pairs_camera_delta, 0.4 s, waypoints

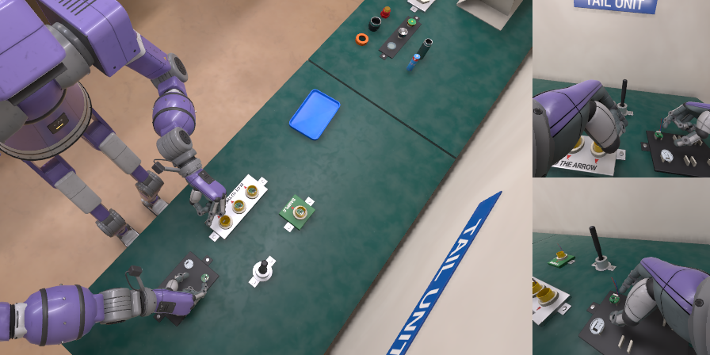R -191 276 1049, 26 -23 94, 89 45 -13, 25, tips 15 19 125, 15 74 125, 6 44 74, -10 40 66. L -152 117 1045, -5 92 39, -94 -18 30, 0, tips 21 -44 81, 18 -48 125, 6 -43 75, -10 -40 66. Base. Camera 1128, 5 -37 -93

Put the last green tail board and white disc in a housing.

R: position x=+24 y=-6 z=+8 rotation rx=+0.1 ry=+0.0 rz=+0.1 grip=+1 thumb thumb_x=+0 thumb_y=+0 thumb_z=+0 index index_x=+0 index_y=+0 index_z=+1 middle middle_x=+0 middle_y=+0 middle_z=+0 ring ring_x=+0 ring_y=+0 ring_z=-1 | L: position x=+1 y=+0 z=+0 rotation rx=+0.0 ry=-0.2 rz=+0.7 thumb thumb_x=+0 thumb_y=+0 thumb_z=+0 index index_x=+0 index_y=-1 index_z=+0 middle middle_x=+0 middle_y=+1 middle_z=+0 ring ring_x=+0 ring_y=+0 ring_z=+0 | base forward=+0 left=+0 turn_left=+0.0
